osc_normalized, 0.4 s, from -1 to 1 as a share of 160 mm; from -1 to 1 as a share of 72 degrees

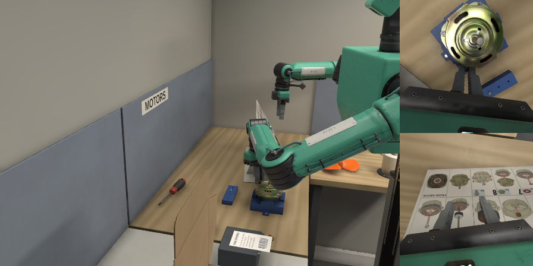R 267 -511 1071, 0 1 -100, 0 100 1, 50. L 417 -130 917, -6 12 -99, 87 49 1, 8. Base. Camera 660 1187 1563, -1 -95 -32, -100 1 0

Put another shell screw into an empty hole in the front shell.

[-0.002, 0.003, 0.002, 0.000, 0.000, 0.000, 0.09, 0.000, 0.005, 0.012, 0.006, 0.001, 0.000, 0.90, 0.000, 0.000, 0.000]
